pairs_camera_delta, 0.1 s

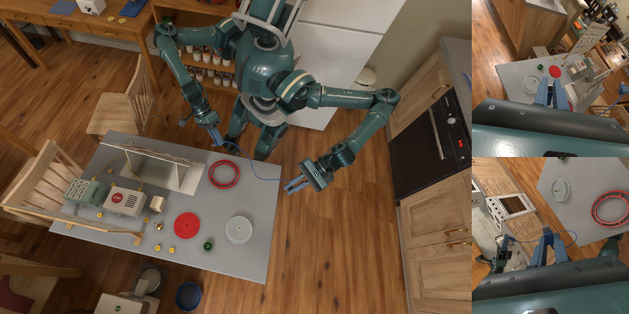R -65 -59 892, 43 81 40, -53 -13 83, 15. L 184 113 807, -78 57 27, -57 -82 7, 11. Base. Camera 1151, 4 -48 -88

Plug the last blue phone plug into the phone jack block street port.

R: position x=+0 y=-1 z=+0 grip=-15 | L: position x=+0 y=-1 z=+0 grip=-11 | base forward=+1 left=-9 turn_left=+1.6
